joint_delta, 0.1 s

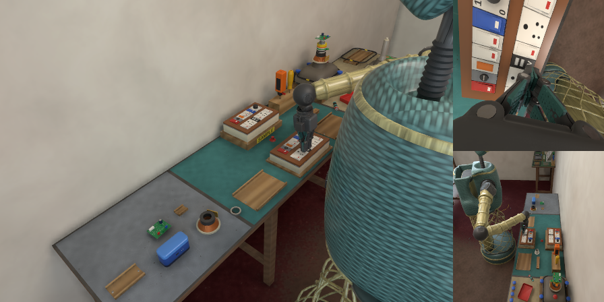R joints 120 105 40 135 -105 -86 -39, 363 -476 89, -13 3 -99, -95 28 13, 0. Torso joints 718. Camera 124 647 933, 38 -70 -61, -89 -44 -6

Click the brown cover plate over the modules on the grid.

R507446496423597476460500
